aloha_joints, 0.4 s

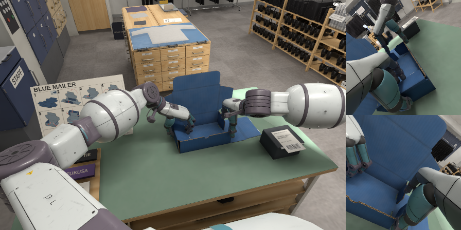R joints 87 45 -82 114 27 -75 77, 728 -111 902, 12 -1 -99, 99 -3 12, 62, tips 21 0 155, 21 109 158, 9 56 79. L joints 93 42 -83 86 107 -54 -58, 752 99 879, 6 -6 -100, -2 100 -6, 51, tips 22 -23 153, 30 -94 154, 6 -95 154. Torso joints 481. Base. Camera 89 253 1535, 76 -14 -64, -21 -98 -3
[1.624, 0.731, -1.456, 1.493, 1.874, -0.939, -1.018, 0.43, 0.022, -0.023, 0.153, 0.030, -0.094, 0.154, 0.006, -0.095, 0.154, 1.525, 0.783, -1.428, 1.988, 0.477, -1.308, 1.336, 0.52, 0.021, 0.000, 0.155, 0.021, 0.109, 0.158, 0.009, 0.056, 0.079, 0.481, 0.000, 0.000, 0.000]

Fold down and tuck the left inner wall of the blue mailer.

[1.657, 0.701, -1.506, 1.468, 1.810, -0.964, -0.972, 0.29, 0.024, -0.053, 0.146, 0.029, -0.076, 0.151, 0.006, -0.085, 0.152, 1.526, 0.778, -1.429, 1.974, 0.492, -1.305, 1.328, 0.51, 0.022, 0.000, 0.155, 0.022, 0.112, 0.157, 0.009, 0.055, 0.079, 0.481, 0.000, 0.000, 0.000]
